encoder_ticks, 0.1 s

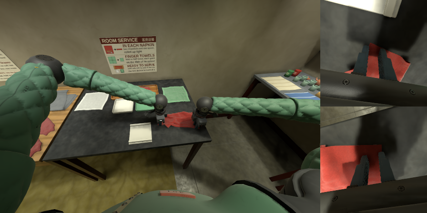R joints 69 69 -94 132 68 -78 -23, 522 -307 813, 0 0 -100, -100 1 0, 20. L joints 92 20 -116 116 79 -67 7, 576 -65 813, 1 0 -100, 100 -1 1, 19. Torso joints 678. Base. Head -7 46. Camera 141 -14 1438, 69 -8 -72, -12 -99 0
2832,2830,981,3550,2819,1159,1784,20,3094,2275,731,3366,2948,1290,2133,19,678,0,0,2048,1969,2569

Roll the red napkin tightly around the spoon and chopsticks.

2831,2829,980,3549,2819,1160,1783,14,3092,2274,731,3364,2949,1290,2131,14,678,0,0,2048,1968,2569
